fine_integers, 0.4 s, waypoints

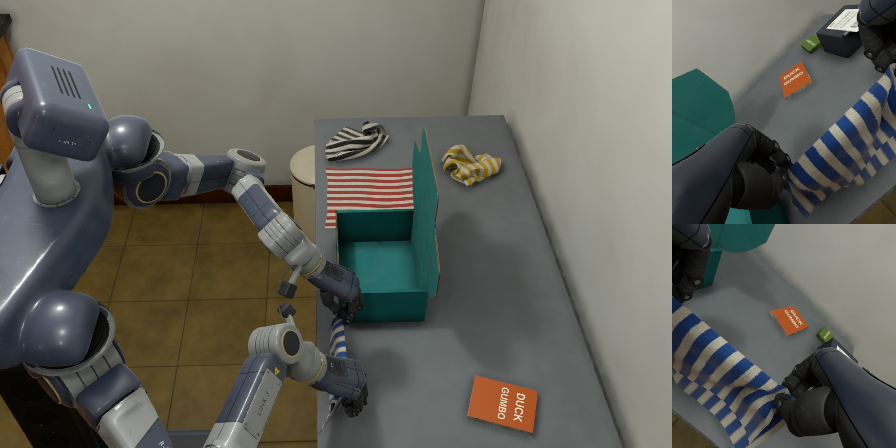R 463 -93 935, -1 0 -100, 99 15 -1, 0, tips 19 52 119, 17 63 126, 4 52 123, -13 53 122, -28 55 109. L 463 98 935, -1 0 -100, -99 14 1, 0, tips 14 -57 117, 22 -59 126, 2 -56 125, -12 -51 122, -28 -54 109. Base. Camera 443 -788 2044, 1 72 -69, 100 -2 0
46330,-9252,93463,-20437,-23796,66,0,1865,5168,11901,1720,6343,12586,367,5208,12256,-1253,5343,12156,-2764,5518,10925,46276,9759,93454,20514,-23691,-80,0,1417,-5689,11709,2236,-5896,12576,231,-5627,12465,-1248,-5142,12184,-2803,-5383,10901,0,0,0

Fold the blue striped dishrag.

46900,-9349,93061,-20496,-23767,76,0,2008,7453,10441,1972,3784,11572,422,4840,12062,-1254,5336,12158,-2750,5583,10926,46866,9841,93244,20541,-23691,-102,0,2007,-7398,10522,1972,-3556,11482,455,-4616,12027,-1248,-5177,12185,-2795,-5391,10902,0,2,0
